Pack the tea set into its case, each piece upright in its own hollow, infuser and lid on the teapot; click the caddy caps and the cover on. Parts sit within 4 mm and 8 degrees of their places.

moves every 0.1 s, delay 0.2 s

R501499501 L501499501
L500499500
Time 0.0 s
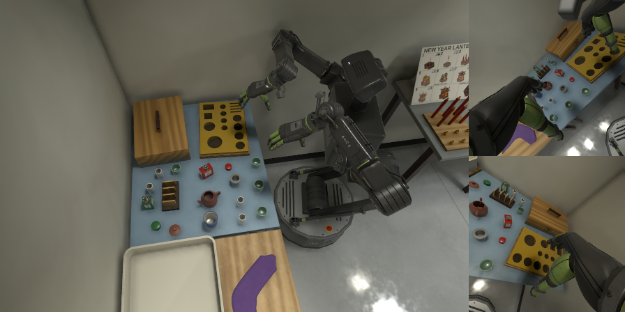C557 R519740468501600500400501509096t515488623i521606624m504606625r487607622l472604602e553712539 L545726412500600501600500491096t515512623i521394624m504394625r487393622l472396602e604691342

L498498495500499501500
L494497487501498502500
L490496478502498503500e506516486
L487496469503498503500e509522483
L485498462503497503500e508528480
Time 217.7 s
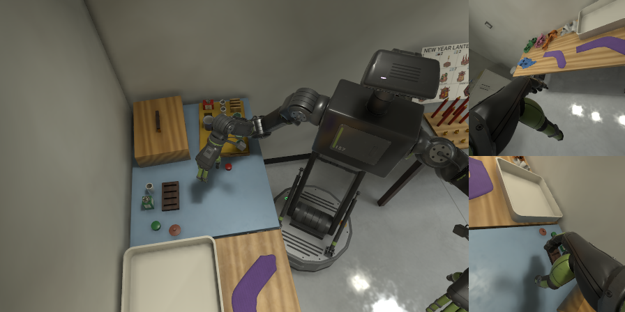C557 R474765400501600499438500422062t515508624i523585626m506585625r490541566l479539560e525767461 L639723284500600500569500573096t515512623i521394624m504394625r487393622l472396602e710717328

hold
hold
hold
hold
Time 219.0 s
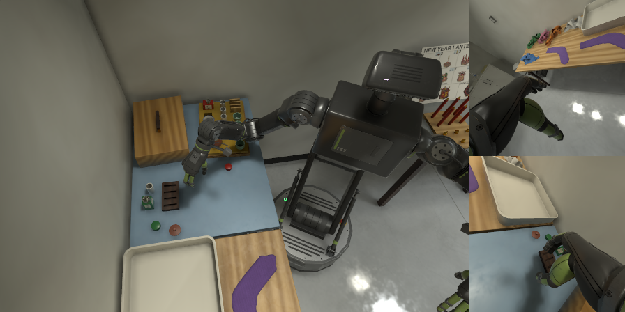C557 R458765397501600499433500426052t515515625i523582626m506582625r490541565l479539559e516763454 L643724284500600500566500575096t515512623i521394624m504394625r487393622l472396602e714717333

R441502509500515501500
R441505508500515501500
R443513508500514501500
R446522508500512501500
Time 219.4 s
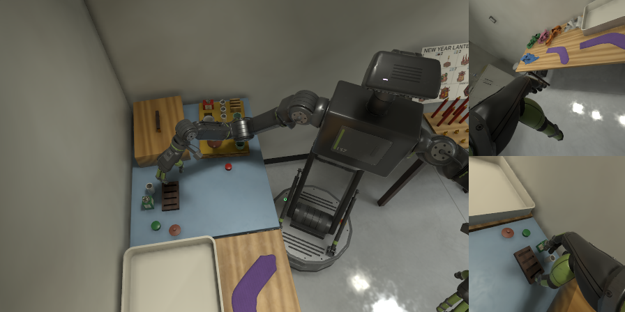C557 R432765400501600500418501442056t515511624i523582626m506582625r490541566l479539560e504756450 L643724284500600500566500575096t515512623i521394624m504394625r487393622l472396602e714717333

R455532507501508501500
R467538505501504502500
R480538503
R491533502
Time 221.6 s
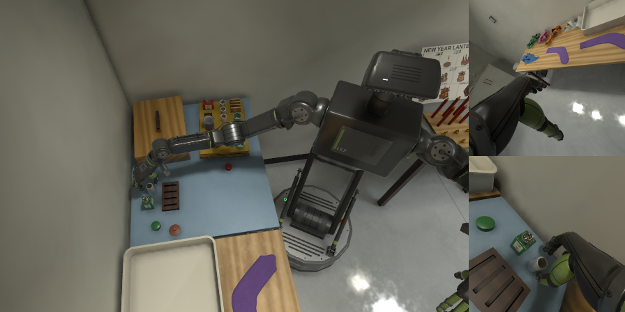C557 R403793404500600500409500458047t515515624i523578626m506578626r490541566l479539560e496749439 L643724284500600500566500575096t515512623i521394624m504394625r487393622l472396602e714717333

R501501500t500504500i500494500m500495500
Rt500504500i500494500m500495500
Rt500504500i500494500m500495500
Rt500505500i500494500m500495500
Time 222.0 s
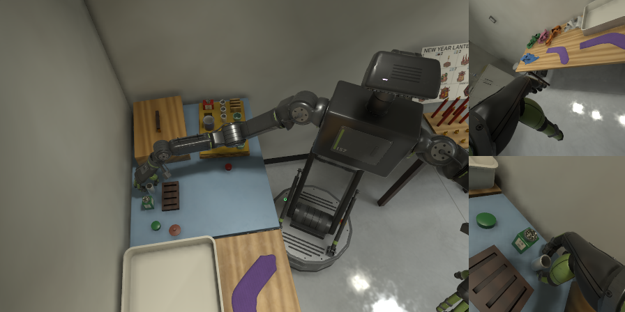C557 R403797404500600500409500458036t515520625i523571626m506571626r490541566l479539560e496749438 L643724284500600500566500575096t515512623i521394624m504394625r487393622l472396602e714717333

Rt500505500i500494500m500494500
Rt500505500m500494500
Rt500500499i500499500m500497500
Rt500507498i500496498m500498498r500500499l500500499
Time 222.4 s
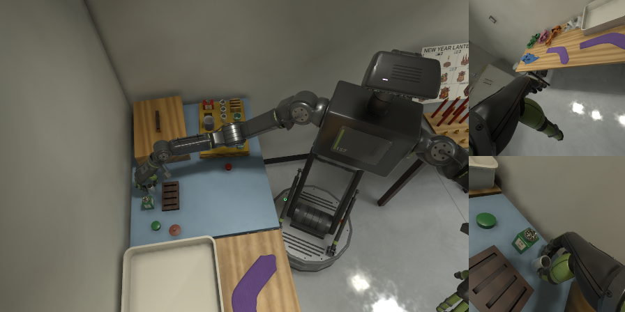C557 R403796404500600500409500458026t515524625i524564626m506565626r490541566l479539560e496749438 L643724284500600500566500575096t515512623i521394624m504394625r487393622l472396602e714717333

Rt501513497i499493498m500496498r500500497l500500497
Rt501518496i499492497m500494497l501500497
Rr500500497
Rt502515496i499491497m499493497r500500497l501501497
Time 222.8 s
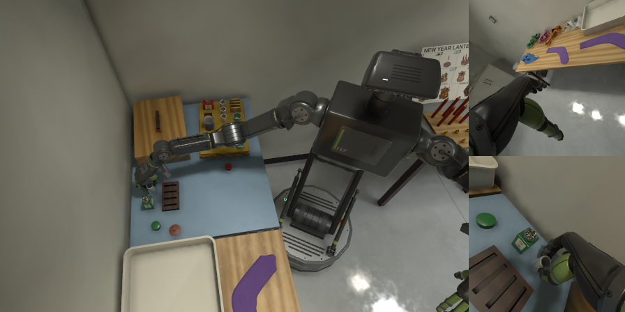C557 R403796404500600500409500458024t515525624i524563625m506564625r490541565l479539559e496749438 L643724284500600500566500575096t515512623i521394624m504394625r487393622l472396602e714717333

hold
Ri498492498r500500497l500500498
R501493500r500500497l500500498
R502484501
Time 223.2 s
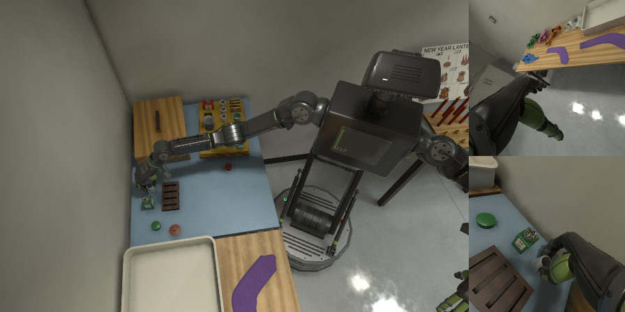C557 R403796404500600500409500458022t515526624i524563625m506563625r490541561l479540555e496749438 L643724284500600500566500575096t515512623i521394624m504394625r487393622l472396602e714717333

R504471504501500500500r499501497l500501498
R508460509
R518454519500499500500
R528455529i499491497r500501499l500501499
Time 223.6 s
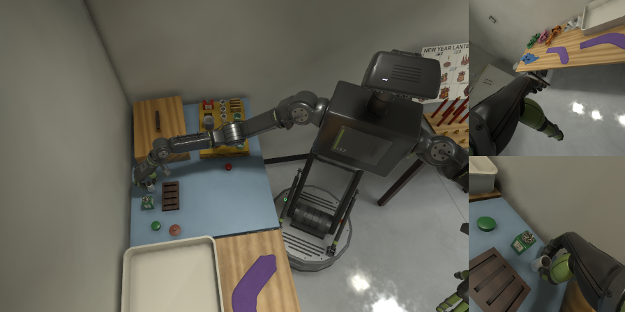C557 R404790404500600500409500458022t515526624i524563626m506563625r490541558l479540553e496749440 L643724284500600500566500575096t515512623i521394624m504394625r487393622l472396602e714717333

R537463536500496499500e518511530
R541472541500493499500
R543480544500492499500r500501499
R544486545500491499500
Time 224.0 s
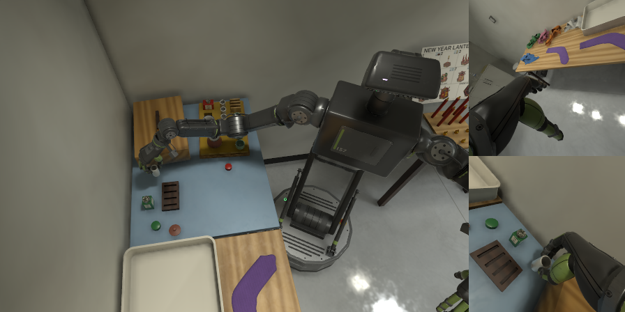C557 R414772415499600500411500455022t515526624i524563625m506563625r490542557l478541551e501751452 L643724285500600500566500575096t515512623i521394624m504394625r487393622l472396602e714717333

R545491545500490499500
R545494546500489499500
R545497545500489499500
R545499545500489499500
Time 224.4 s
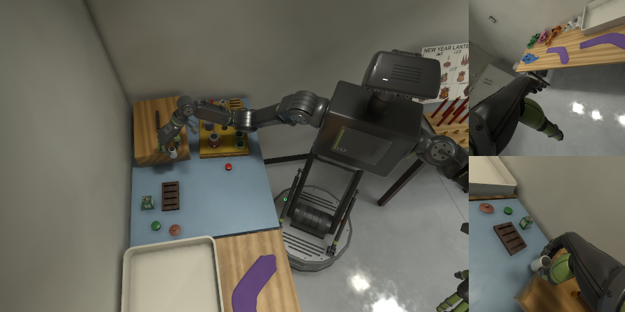C557 R432766434499600500417499444022t515526624i524563625m506563625r490543556l478542551e513757464 L643724284500600500566500575096t515512623i521394624m504394625r487393622l472396602e714717333

R545501545501488499500e534502524
R545503545501488499500e542492537
R545505546500489499500e546488538
R545507546500490499500e547488532
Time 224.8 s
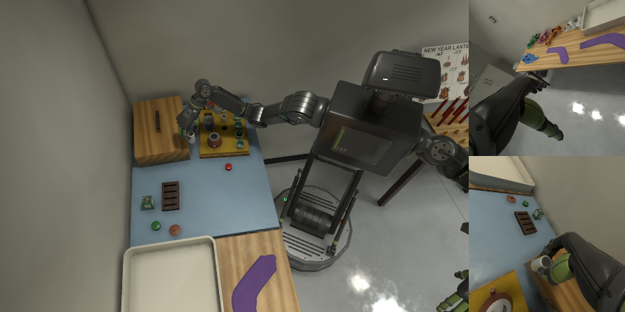C557 R451765454499600500427499431022t515526624i524563625m506563625r490543556l478542551e527760474 L643724285500600500566500575096t515512623i521394624m504394625r487393622l472396602e714717333

R544511545500492499500e547489525
R542516543500493499500
R538522539500495499500
R532527532500497499500
